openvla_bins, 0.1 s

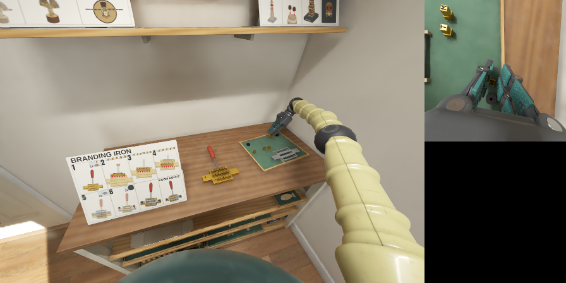R 444 -74 1038, -44 72 54, -11 -64 76, 19. Base. Camera 663, 0 -77 -64

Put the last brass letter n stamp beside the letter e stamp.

128 129 129 128 128 128 44 128 128 128
